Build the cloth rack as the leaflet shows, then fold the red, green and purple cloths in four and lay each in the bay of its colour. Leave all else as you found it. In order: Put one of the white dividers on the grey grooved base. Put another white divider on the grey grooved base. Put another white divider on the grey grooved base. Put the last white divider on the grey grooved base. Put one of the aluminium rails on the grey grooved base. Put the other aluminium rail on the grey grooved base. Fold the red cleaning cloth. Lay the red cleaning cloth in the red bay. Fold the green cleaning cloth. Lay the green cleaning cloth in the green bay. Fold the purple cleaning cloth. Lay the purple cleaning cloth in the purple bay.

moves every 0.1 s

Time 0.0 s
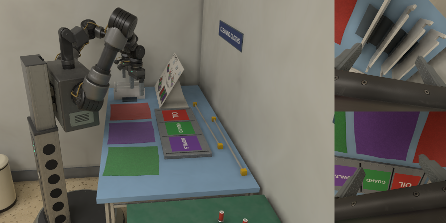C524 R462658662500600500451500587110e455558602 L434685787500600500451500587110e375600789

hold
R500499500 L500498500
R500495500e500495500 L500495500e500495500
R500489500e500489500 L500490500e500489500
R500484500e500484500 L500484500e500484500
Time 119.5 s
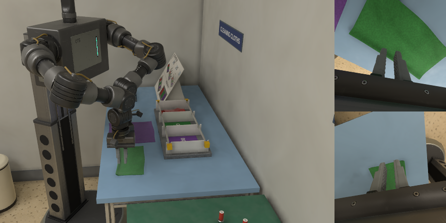C524 R456691540500600500400500495016e422594498 L455699588500600501540501408016e487601630

L522491475500547500500e496493495
L514494483499531500500e497497496
L505498494
hold
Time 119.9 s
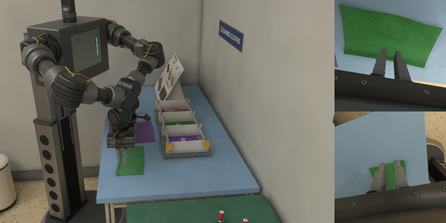C524 R456691540500600500400500495016e422594498 L459697582499600500505500400016e486599629

hold
hold
L500516502500499499540
L499532504500498499540e496528504
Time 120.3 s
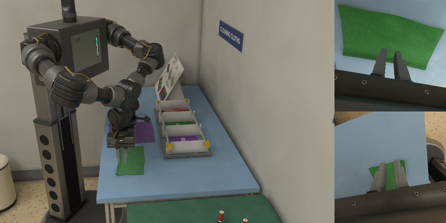C524 R456691540500600500400500495016e422594498 L459701583500600500506500400016e485601629

L499538504500498500540e494536505
L500533503500499500540e493530504
L500524501500500500533e494522503
R500500500 L499515501e496515503
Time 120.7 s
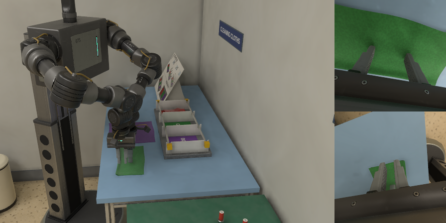C524 R456691540500600500400500495016e422594498 L459714584500600500507500400065e483613630

L500507500
L500502500
hold
hold
hold
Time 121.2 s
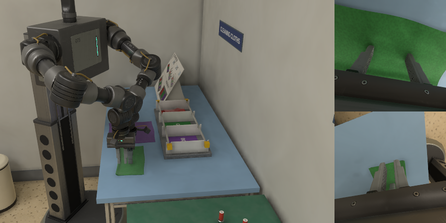C524 R456691540500600500400500495016e422594498 L459714584500600500507500400065e482615631

L500502500
hold
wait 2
L500502500500500500490
L500502500500500500490
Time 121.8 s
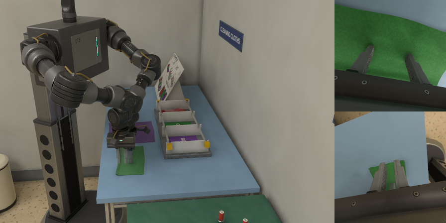C524 R456691540500600500400500495016e422594498 L459714583500600500507500400061e482615631

L500502501500500500490
L500502501500500500490
L500502501500500500490
L500502500500500500490
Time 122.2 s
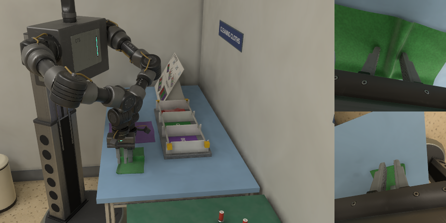C524 R456691540500600500400500495016e422594498 L459714584500600500507500400041e482615631

L500502500500500500490
L500502500500500500490
L500502501500500500490
L500502501500500500490
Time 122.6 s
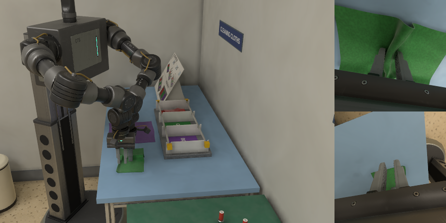C524 R456691540500600500400500495016e422594498 L459714583500600500507500400022e482615631

L500502501500500500490
L499502500500500500492
L499502500501500500494
hold
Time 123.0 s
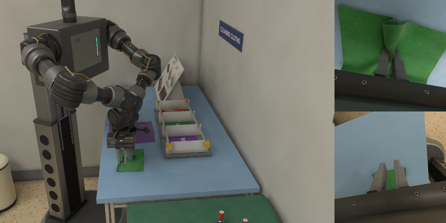C524 R456691540500600500400500495016e422594498 L459714583501600500507500400009e482615631

L500502501500500501500
hold
L500502501500500500497
hold
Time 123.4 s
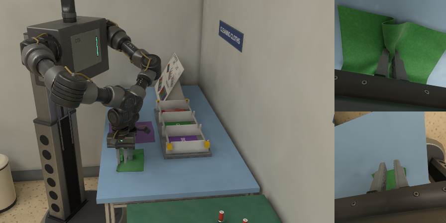C524 R456691540500600500400500495016e422594498 L459714583500600500507500400009e482615631

L499503501500500500497
L499503501500500500497
L500502501501500500497
hold
hold
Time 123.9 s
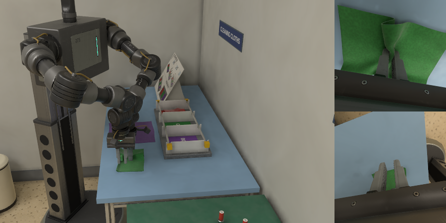C524 R456691540500600500400500495016e422594498 L459714583500600500507500400008e482615630

hold
hold
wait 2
L499497501
L500489501500500500500
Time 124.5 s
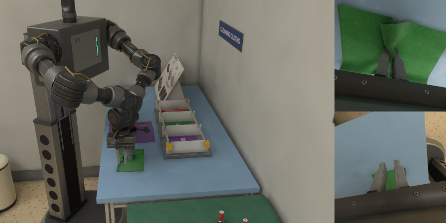C524 R456691540500600500400500495016e422594498 L459714583500600500507500400008e482615630

L500473501
L500459501499500500500
L500451503497500500500
L501450506494499499500
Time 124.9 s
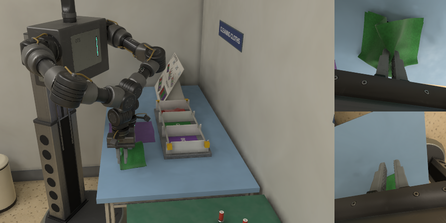C524 R456691540500600500400500495016e422594498 L459697584501600497507497400008e488606632

L503450512489499499500e528467525
L504449518485499499500e531457532
L507455529483499499500e533463544
L510464539483498498500
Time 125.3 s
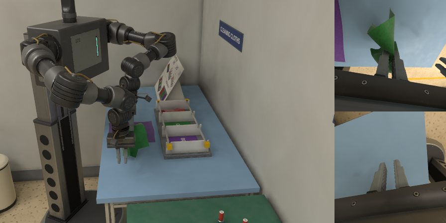C524 R456691540500600500400500495016e422594498 L462677593503597476508476403008e500590645

L514476547484498499500
L517485551486499499500
L520490552487499499500
L523491551487499499500
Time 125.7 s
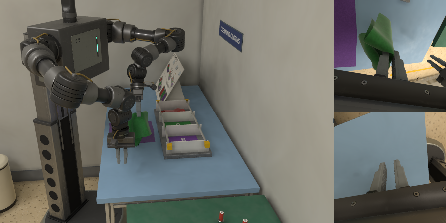C524 R456691540500600500400500495016e422594498 L469671614506590457509456411008e512590674

L528492549488499499500
L534493545490500499500
L541494539491500499500
L546495534492500500500
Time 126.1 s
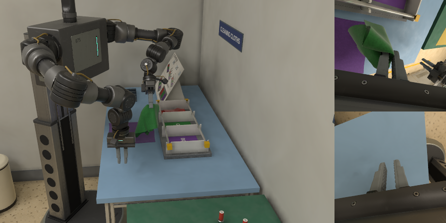C524 R456691540500600500400500495016e422594498 L485668631507583444509444418008e510598719

L550496529494499500500
L553497524495499499500
L555498520496500499500
L555500520496500499500
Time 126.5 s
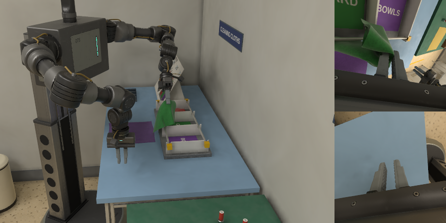C524 R456691540500600500400500495016e422594498 L507667641508579439509438422008e501598743

L549508520496500500500
L539519521
L523529518
L508535514499499499500
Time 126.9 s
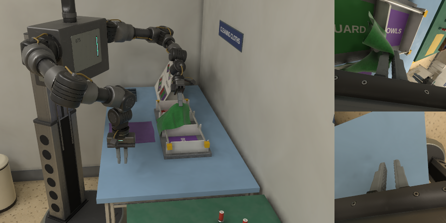C524 R456691540500600500400500495016e422594498 L521675648507577436509436424008e497601748

L500537514e494513504
L497534516e494511504
L497529517500500500500
L497527519
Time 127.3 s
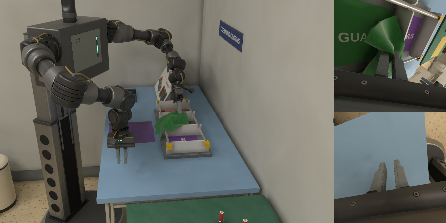C524 R456691540500600500400500495016e422594498 L520689655508577436510436424008e494606750

L497525518
L497523518
L498522516
L498520515
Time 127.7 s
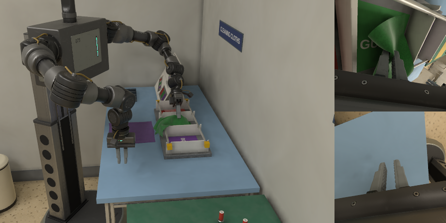C524 R456691540500600500400500495016e422594498 L519699662508576436510436424008e491609753

L498513510
hold
hold
hold
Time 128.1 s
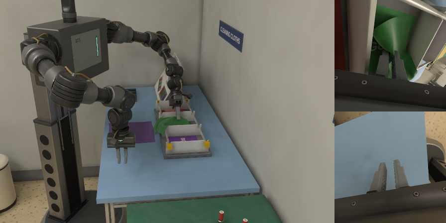C524 R456691540500600500400500495016e422594498 L519701664508576436510436424008e490610753

hold
hold
hold
L500499499
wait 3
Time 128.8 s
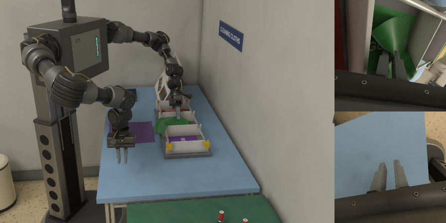C524 R456691540500600500400500495016e422594498 L519701663508577436510436424008e490610753

R488498495500501500516 L498489496502500500500
R476497489500503500500 L495478492504500500500
R469496485500504500500 L494471490505500500500
R468496485500503500500e474494484 L492471490505500501500
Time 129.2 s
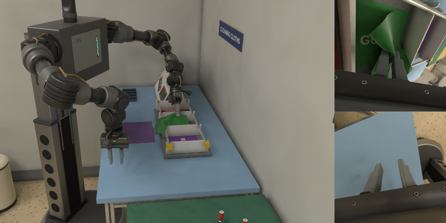C524 R448690537500600500400500498032e415594494 L517694661508579439510439421008e491607753

R469496486500503500500 L492471490506501501500
R470496488500503500500 L491472491507501501500
R470497487500504500500 L489470490508500502500
R470497486500503500500 L487467489509500502500e516480485
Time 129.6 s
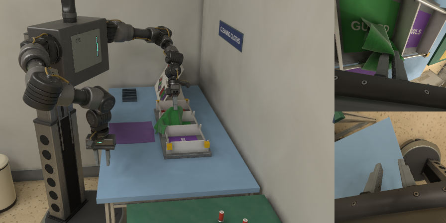C524 R435688531500600500400500503032e403592488 L513682657506585447510447416008e495601751

R469497486500503500500 L486465489509500501500e518476480
R469496486500503500500 L485465489510500501500
R469496487500504501500 L485466489510499502500
R470496487500504501500 L485466489510499503500
